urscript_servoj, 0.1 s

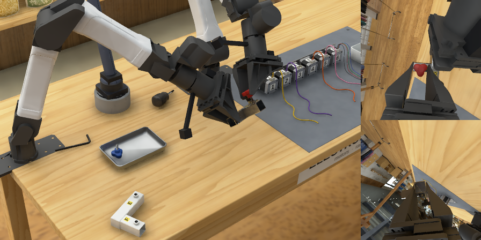R joints 60 19 108 -1 91 -59, 353 134 96, 42 70 -58, -69 -18 -70, 25. L joints 5 -33 142 24 71 99, 345 181 158, 66 -37 -65, -72 -9 -69, 33. Camera 1216 -700 986, -63 49 -60, 60 80 2
servoj([1.0533, 0.3267, 1.8861, -0.0205, 1.5857, -1.0336]) # right
rq_move(171) # right
servoj([0.0825, -0.5735, 2.4733, 0.4252, 1.2461, 1.7253]) # left
rq_move(142) # left

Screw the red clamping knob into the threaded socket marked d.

servoj([1.0536, 0.3267, 1.8861, -0.0190, 1.5845, -1.0342]) # right
rq_move(205) # right
servoj([0.0780, -0.5155, 2.3939, 0.5051, 1.2405, 1.5890]) # left
rq_move(168) # left
